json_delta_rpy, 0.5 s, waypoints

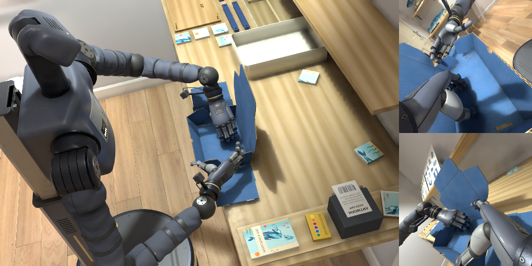R 433 0 872, -11 98 -15, 99 13 9, 96, tips 15 -36 106, 21 129 107, 4 130 108, -11 132 104, -31 125 83. L 483 136 798, 9 0 -100, -4 100 -1, 55, tips 15 -12 125, 21 -81 125, 4 -82 126, -13 -83 121, -27 -84 109. Base. Camera 350 -924 2030, 3 66 -75, 97 -19 -13

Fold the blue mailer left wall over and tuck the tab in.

{"right": {"position": {"x": -6.5, "y": 1.7, "z": -24.7}, "rotation": {"roll": 0.3, "pitch": -12.3, "yaw": -0.5}, "thumb": {"thumb_x": -0.1, "thumb_y": 0.0, "thumb_z": 0.0}, "index": {"index_x": -0.1, "index_y": 0.0, "index_z": -0.1}, "middle": {"middle_x": 0.0, "middle_y": 0.0, "middle_z": -0.1}, "ring": {"ring_x": -3.1, "ring_y": -1.6, "ring_z": 1.1}, "little": {"little_x": 0.1, "little_y": 0.3, "little_z": -0.3}}, "left": {"position": {"x": -0.1, "y": 0.2, "z": -12.3}, "rotation": {"roll": 0.2, "pitch": 0.4, "yaw": 0.0}, "grip": 0.56, "thumb": {"thumb_x": 0.0, "thumb_y": -4.8, "thumb_z": -0.7}, "index": {"index_x": -0.4, "index_y": -4.8, "index_z": 0.7}, "little": {"little_x": 0.4, "little_y": 0.1, "little_z": 0.8}}}
